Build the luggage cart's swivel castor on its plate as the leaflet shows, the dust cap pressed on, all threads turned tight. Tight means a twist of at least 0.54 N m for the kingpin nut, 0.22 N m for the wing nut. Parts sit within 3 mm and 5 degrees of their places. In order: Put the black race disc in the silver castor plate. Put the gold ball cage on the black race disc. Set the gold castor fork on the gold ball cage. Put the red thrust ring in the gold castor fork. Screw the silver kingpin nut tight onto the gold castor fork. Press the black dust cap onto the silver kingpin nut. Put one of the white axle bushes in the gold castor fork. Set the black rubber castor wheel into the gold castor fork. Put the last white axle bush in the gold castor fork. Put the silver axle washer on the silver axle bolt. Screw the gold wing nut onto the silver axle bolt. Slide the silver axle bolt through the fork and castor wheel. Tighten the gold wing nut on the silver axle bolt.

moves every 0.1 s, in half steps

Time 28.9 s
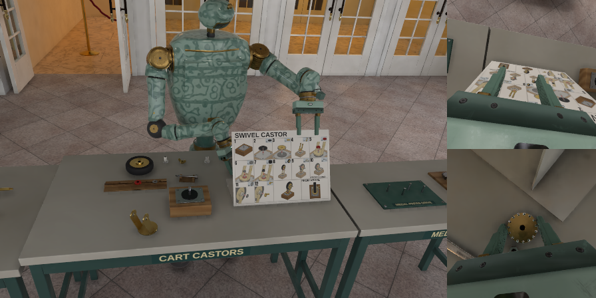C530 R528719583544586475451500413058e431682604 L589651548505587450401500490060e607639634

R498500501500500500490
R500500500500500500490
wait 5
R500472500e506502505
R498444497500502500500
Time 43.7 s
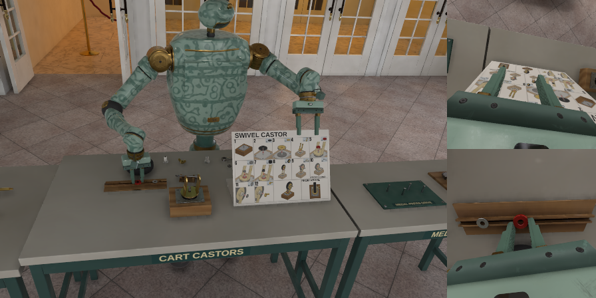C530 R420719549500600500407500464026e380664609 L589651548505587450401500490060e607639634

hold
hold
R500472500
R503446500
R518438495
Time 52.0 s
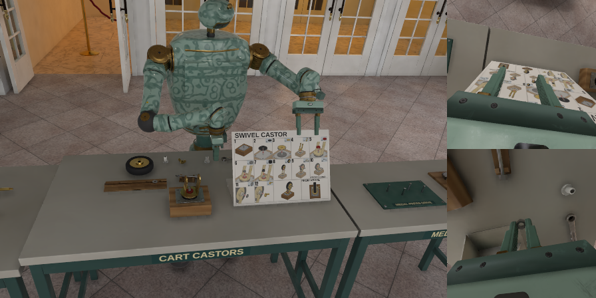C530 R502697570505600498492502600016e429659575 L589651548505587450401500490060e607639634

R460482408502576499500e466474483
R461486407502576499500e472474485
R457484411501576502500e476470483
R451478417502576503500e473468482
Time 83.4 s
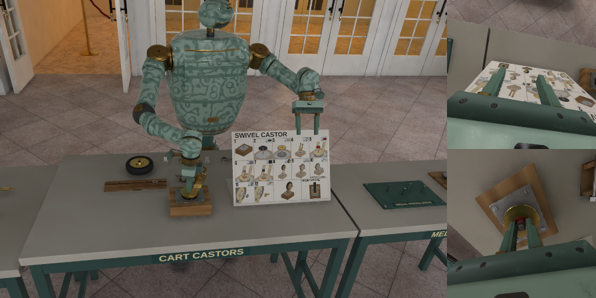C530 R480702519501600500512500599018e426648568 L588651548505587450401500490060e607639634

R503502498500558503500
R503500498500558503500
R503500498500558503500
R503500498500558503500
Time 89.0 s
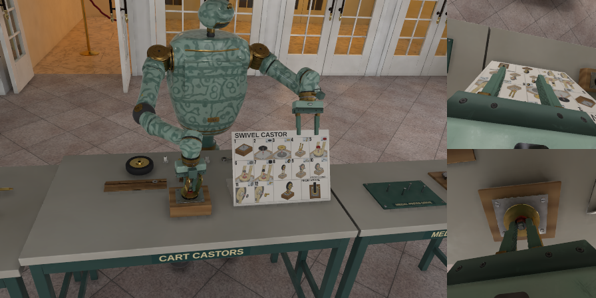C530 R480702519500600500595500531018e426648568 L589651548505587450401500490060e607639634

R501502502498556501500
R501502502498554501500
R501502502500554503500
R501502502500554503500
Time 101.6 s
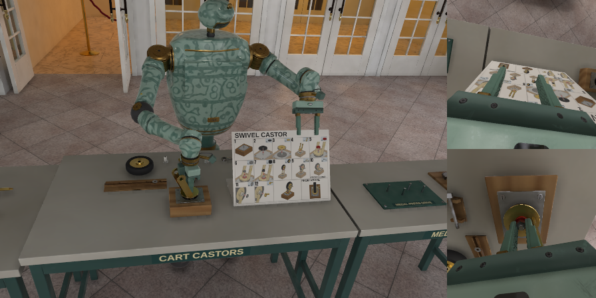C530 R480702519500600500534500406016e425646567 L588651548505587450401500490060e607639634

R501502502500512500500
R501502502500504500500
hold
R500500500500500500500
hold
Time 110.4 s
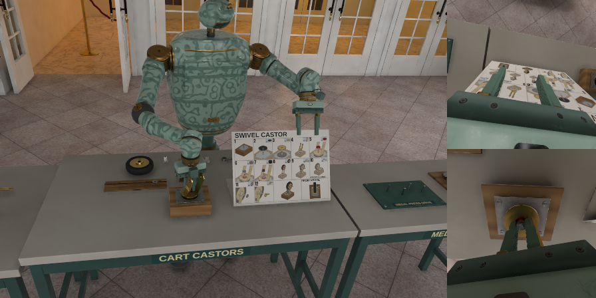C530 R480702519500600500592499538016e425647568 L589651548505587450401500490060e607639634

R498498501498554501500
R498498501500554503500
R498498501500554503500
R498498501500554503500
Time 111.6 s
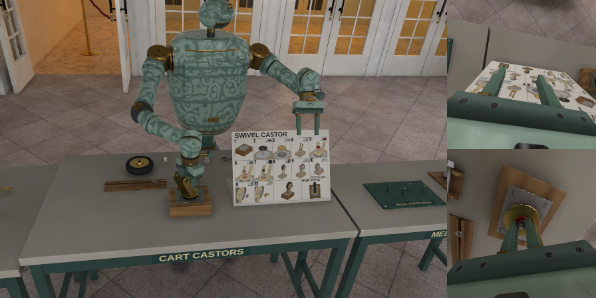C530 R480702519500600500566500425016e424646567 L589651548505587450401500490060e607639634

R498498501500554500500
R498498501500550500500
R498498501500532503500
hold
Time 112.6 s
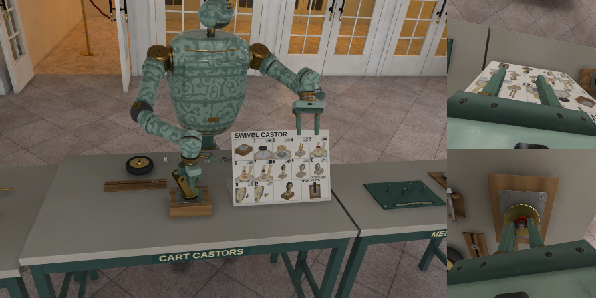C530 R480702519500600500546500411022e424646567 L589651548505587450401500490060e607639634

R500498500502416499500
R500498500502402499500
R500498500502400499500
R500498500503398498500
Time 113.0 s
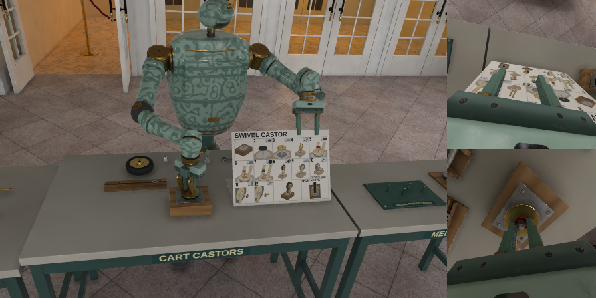C530 R480702519500600500592500461021e425646567 L589651548505587450401500490060e607639634

R500498500503398498500
R501498502502400499500
R501498502502400499500
R501498502502398499500
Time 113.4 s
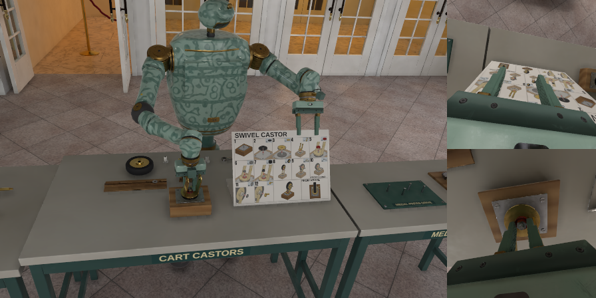C530 R480702519500600500593500536021e425647568 L589651548505587450401500490060e607639634

R501498502502398499500
R501498502502400499500
R501500502503400498500
R501500502503400498500
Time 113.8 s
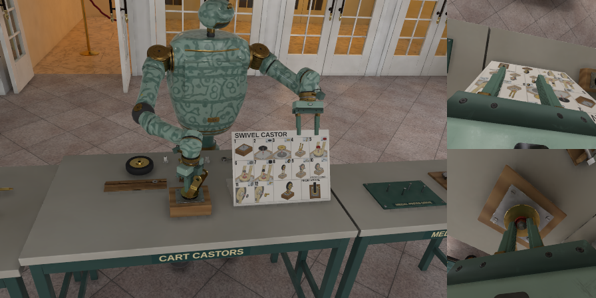C530 R480702519500600501542499591021e426647568 L589651548505587450401500490060e607639634

R500500503500400497500
R500500503500398497500
R501498502502406499500
R501498502502442499500
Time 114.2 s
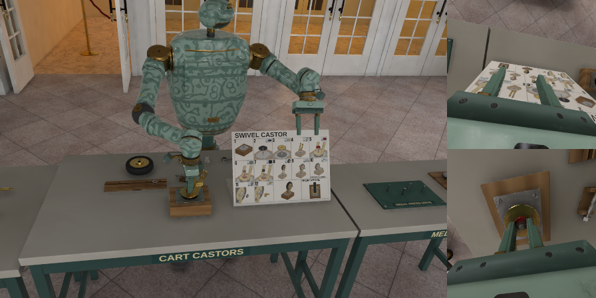C530 R480702519500600500469500595021e426648568 L589651548505587450401500490060e607639634

R501498502502480499500
hold
hold
R500498503500498500490
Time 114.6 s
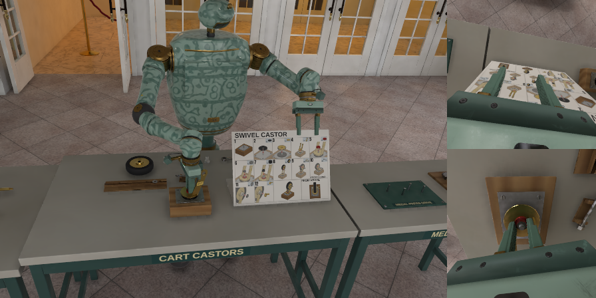C530 R480702519500600500461500592021e426648568 L589651548505587450401500490060e607639634

R500498503500498500490
R500498500500518500483
R500498500500542500500
R500498500500554500500
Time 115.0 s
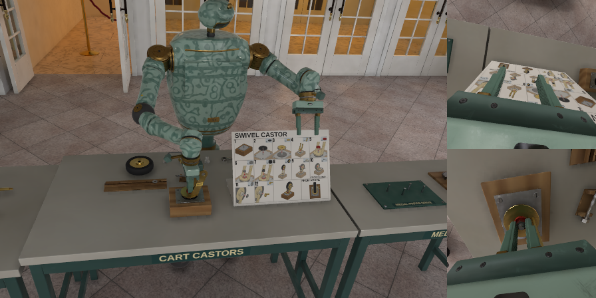C530 R480702519500600500474500596016e426648568 L589651548505587450401500490060e607639634

R500498500500556500500
R500498500500558503500
R500498500500558503500
R500498500498558501500
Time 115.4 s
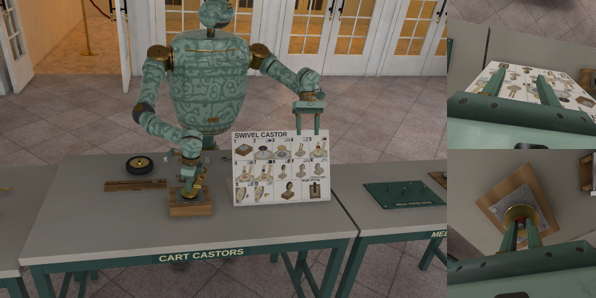C530 R480702519500600500520500598018e426647568 L589651548505587450401500490060e607639634

R498498501498556501500
R498500501498556501500
R500500500500556500500
R500500500501556502500
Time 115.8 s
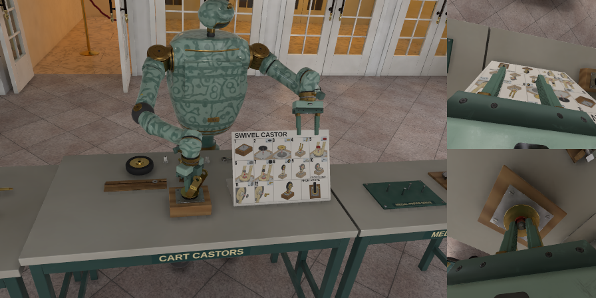C530 R480702519501600500558499581017e425647568 L589651548505587450401500490060e607639634

R498500501500554503500
R500500500498554501500
R500500500500554500500
R500500500501556502500
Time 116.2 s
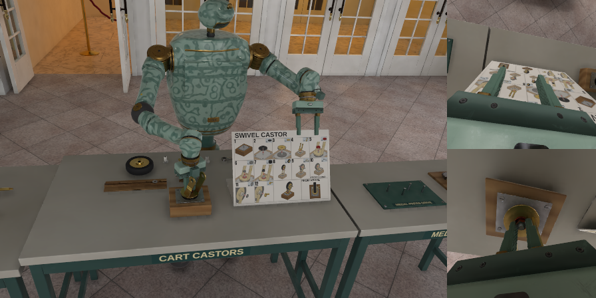C530 R480702519501600500585499552017e425647568 L589651548505587450401500490060e607639634

R500500500501558502500
R500500500500558503500
R500500500500558503500
R500500500500558500500e501504502
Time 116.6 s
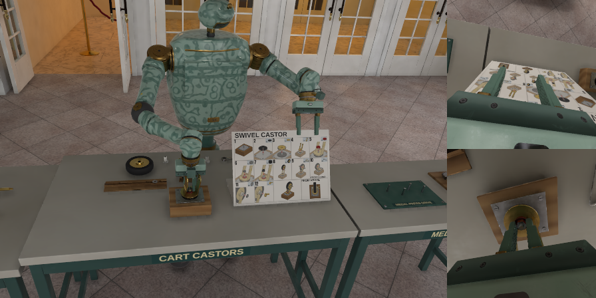C530 R480702519500600500599500513018e425646567 L589651548505587450401500490060e607639634

R500498500500556500500
R499500498500556503500
R499500498500556503500
R498500501500554500500
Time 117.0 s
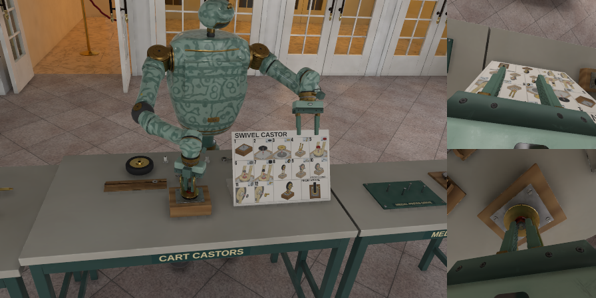C530 R480702519500600500596500471016e425647568 L589651548505587450401500490060e607639634

R498500501500552500500
R498500501501556502500
R497498500501560502500
R497498500498558501500
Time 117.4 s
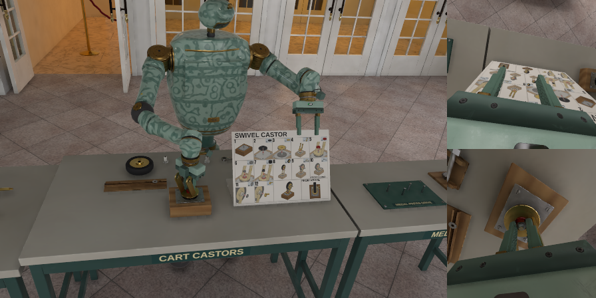C530 R480702519500600500577500436018e425646567 L589651548505587450401500490060e607639634

R497498500498554501500
R497498500500534500500
hold
hold
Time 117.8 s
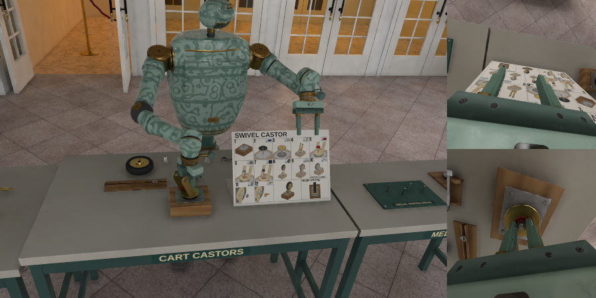C530 R480702519501600500563500422018e424646567 L589651548505587450401500490060e607639634

R498500501501500502510
R498500501501494502504
R500500500502466499500
R500498500502436499500
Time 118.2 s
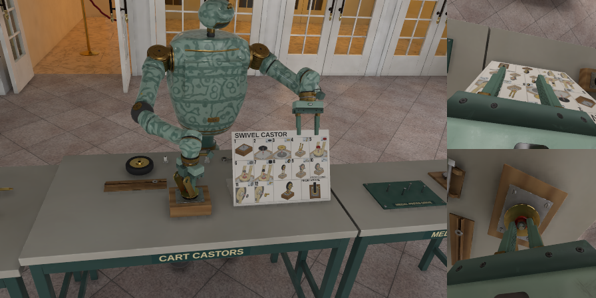C530 R480702519500600500576500435021e425646567 L589651548505587450401500490060e607639634

R500500500502424499500
R500500500500428497500
R500500500502456499500
R500500500502484499500
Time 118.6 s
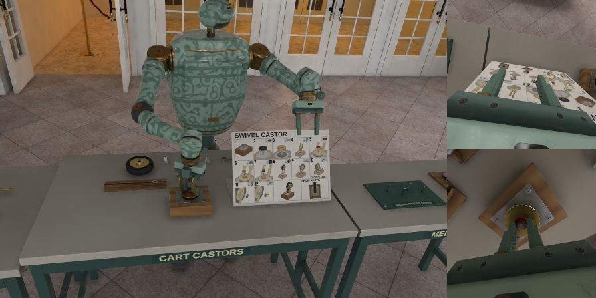C530 R480702519500600500596500471021e425647567 L589651548505587450401500490060e607639634

hold
R500500500500500500500
R500500500500500500490
R500500500500500500490
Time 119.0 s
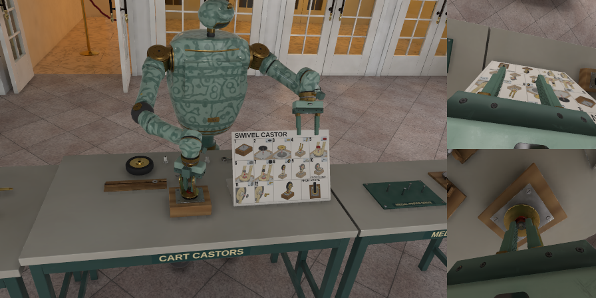C530 R480702519500600500596500472016e425647567 L589651548505587450401500490060e607639634

R500500500500502500491
R500500500500502500492
R500500500500502500492
R500500500500514500500
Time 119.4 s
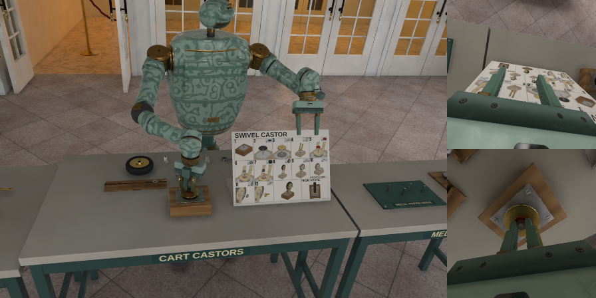C530 R480702519500600500595500470016e425647567 L589651548505587450401500490060e607639634

R498500501501524502500
R498500501501520502500
hold
hold
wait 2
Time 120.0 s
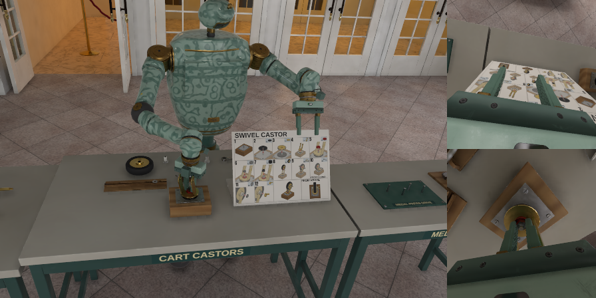C530 R480702519500600500593500462016e425646567 L589651548505587450401500490060e607639634

R499500498502502499510
R499500498502498499506
R499500498500498500500
R499500498500500500500
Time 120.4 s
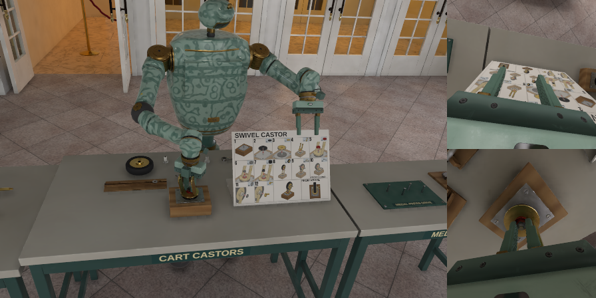C530 R480702519500600500594500465021e425647567 L589651548505587450401500490060e607639634

R499500498500496500500
R500500500502490499500
R500500500502490499500
R500500500500496500500
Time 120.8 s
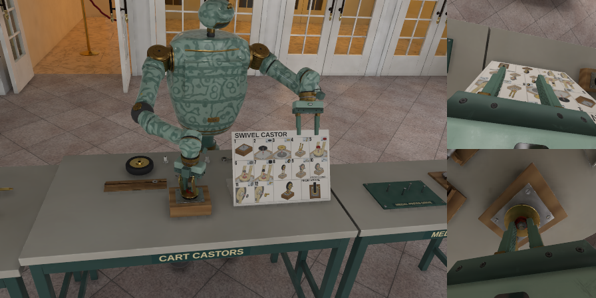C530 R480702519500600500595500469021e425647567 L589651548505587450401500490060e607639634

hold
hold
R503472508 L508488526503494505500
R505442514500496500500 L519474555507486510478
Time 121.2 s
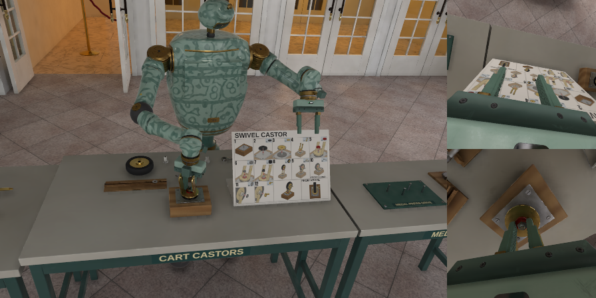C530 R480700520500600501595500470022e424646567 L590650551504588452401498486060e609639636

R504418519497482500500 L531458586509478516500
R498426526496466501500 L540450609512472521500
R491446519494448499500 L542448615515468521500
R484462512493432500500 L542450612518468522500
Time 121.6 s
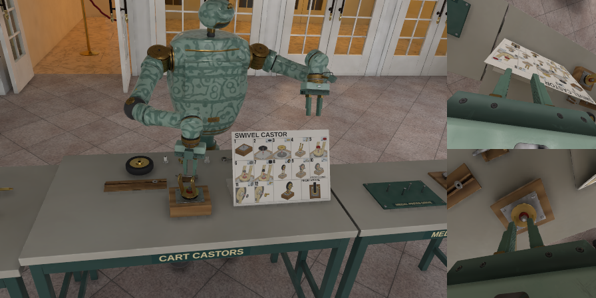C530 R479685524501600496600499500022e418641566 L598640574501592460407486465038e619627651

R481472508492426503500e476504507 L546452614519468521500
R483474510493424505500e480506507 L552452615518468519500
R483472507492426506500e479502505 L561458614519466516500
R485474506490426507500e480502507 L568464611520466515500
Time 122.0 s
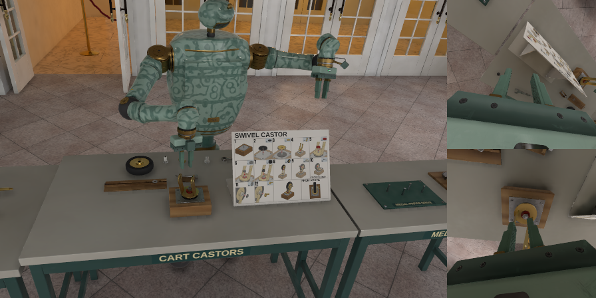C530 R475679526501599488584505554022e413642567 L611630598497596473421481441038e624614672

R485474503491426509500e483500504 L573474607522466514500
R486472500491426511500e485500503 L575490606521468512500
R487472499489426512500e488500504 L571520607517470507500
R487472499490428514500e491498504 L561546607517474503500
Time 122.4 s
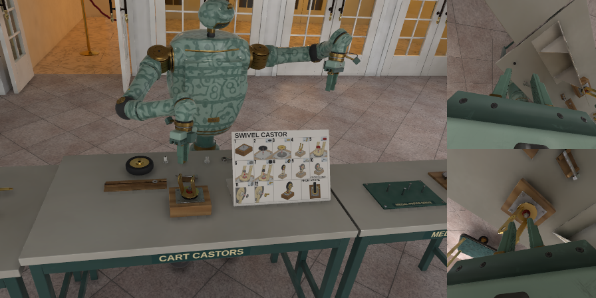C530 R472673525501598480541517589022e409642568 L626631621495599485439485422038e622607692

R487472499492428516500e492498503 L543568602516480501500
R487472499492428516500e492500503 L531582596512484499500
R488474496490428517500e491502504 L523592589509486499500
R488474496489428520500e492502503 L517596583509488499500
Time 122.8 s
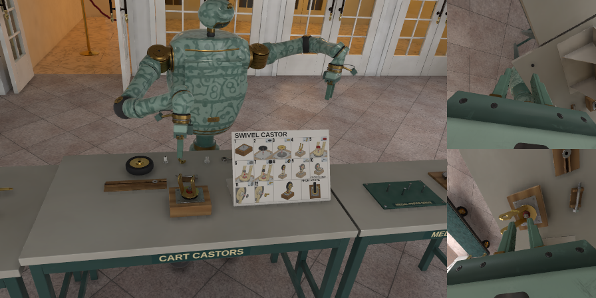C530 R469667525501596472486527595022e407642569 L632650641496600493449492415038e613601712

R487474499491428521500e492504503 L513598581508490497500
R487474499489430522500e487494502 L512600580507490495500
R487476499490430524500e481486501 L511600578507490495500
R486474498490430524500e485492503 L510598576508492497500
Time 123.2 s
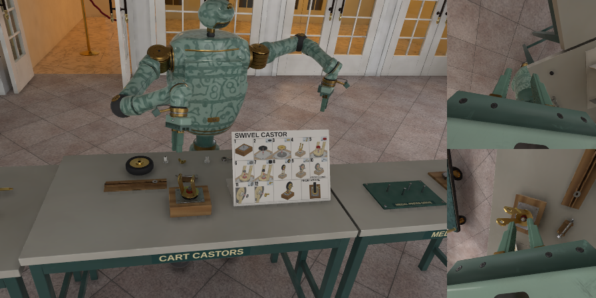C530 R466661525501593464435528571022e404641569 L635673658499600498455497411038e606601723

R486476498490430527500e485496503 L509582565506494498500
R486478500491430529500e482490503 L507562549503494498500
R486476500489432530500e481490504 L501532526
R487476499489434530500e487500506 L499508508
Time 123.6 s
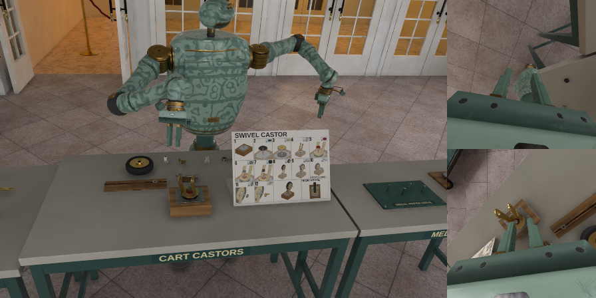C530 R463656525501590456404514525022e401639570 L636684667500600500458500409038e603603726

R487480499491440529500
R490484500492452523500
R494490499495472513500
hold
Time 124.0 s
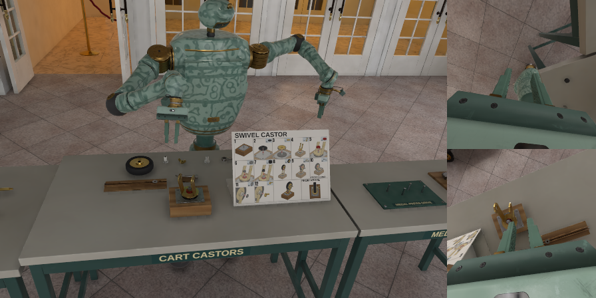C530 R461653524502587451400500496022e399640571 L636684667500600500458500409038e603603726

hold
hold
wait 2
B500495497
B500486491
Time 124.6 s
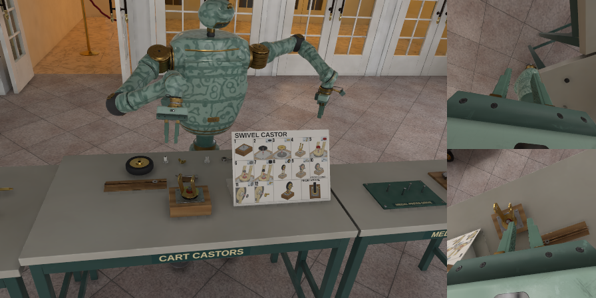C530 R461653524501587451400500497022e398640571 L636684666500600500457500409038e602603726

B500476485
B500466480
B500459476
B499453472
